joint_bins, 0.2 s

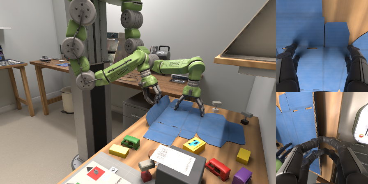R joints -44 -20 23 115 121 122 -6, 383 -3 843, 43 2 -90, -90 -4 -43, 0, tips 19 -3 144, 18 6 146, -18 8 147, -18 0 143. L joints -12 9 38 54 136 126 -30, 549 98 795, 0 -1 -100, 100 4 0, 126, tips 18 74 147, 18 -73 147, -18 -72 148, -18 75 146. Torso joints 693. Base. Camera 732 -762 1199, -49 80 -34, 85 53 3

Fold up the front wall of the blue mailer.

145 142 143 105 123 164 93 0 128 128 129 128 128 128 128 128 128 128 128 128 128 128 128 128 128 128 128 255 128 128 128 128 127 129 128 127 128 128 128 128 128 128 128 128
